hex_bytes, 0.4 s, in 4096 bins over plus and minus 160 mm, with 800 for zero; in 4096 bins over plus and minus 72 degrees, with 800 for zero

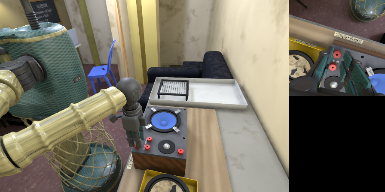R -73 503 442, 0 100 0, 22 0 97, 27. Base. Camera 1551, -5 56 83, 100 8 0

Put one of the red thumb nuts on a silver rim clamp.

8138028BC800800800C16800800800
